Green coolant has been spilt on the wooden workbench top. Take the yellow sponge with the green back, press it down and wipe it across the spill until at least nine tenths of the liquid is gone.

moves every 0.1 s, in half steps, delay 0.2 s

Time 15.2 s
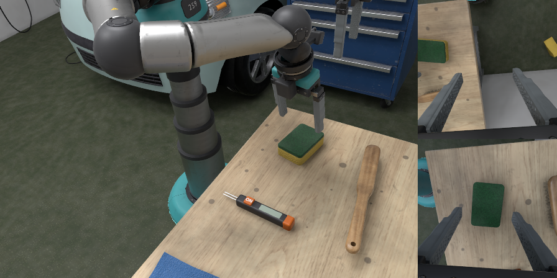C542 R533621392513598512569500428080e461555367 L562600426500600500559500581080e562553492

hold
R500498500
hold
hold
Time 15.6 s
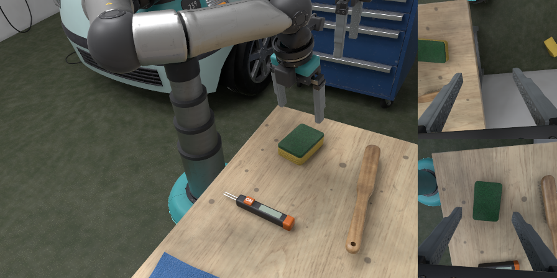C542 R532616392512598513569500428080e460552367 L562600426500600500559500581080e562553492

hold
hold
hold
hold
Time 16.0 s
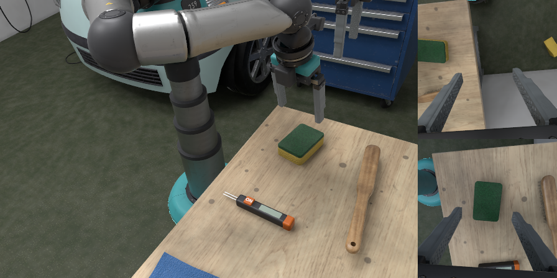C542 R532616392512598513569501428080e460552367 L562600426500600500559500581080e562553492

hold
hold
hold
hold
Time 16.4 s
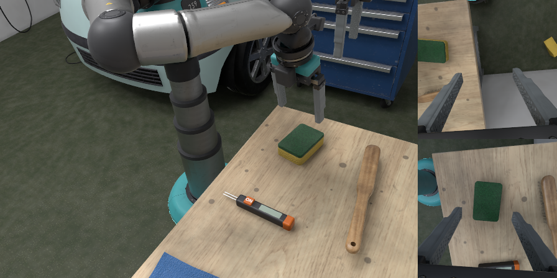C542 R532616392512598513569501428080e460552367 L562600426500600500559500581080e562553492

hold
hold
hold
hold
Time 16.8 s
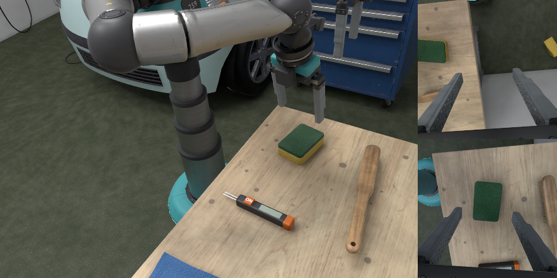C542 R532616392512598513569501428080e460552367 L562600426500600500559500581080e562553492

hold
hold
hold
hold
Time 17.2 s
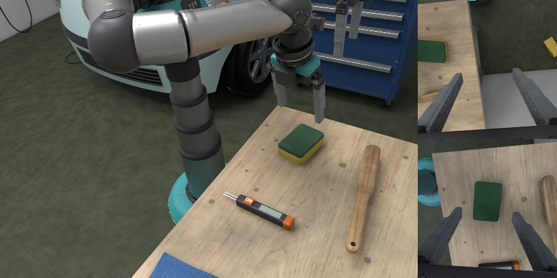C542 R532616392512598513569501428080e460552367 L562600426500600500559500581080e562553492

done
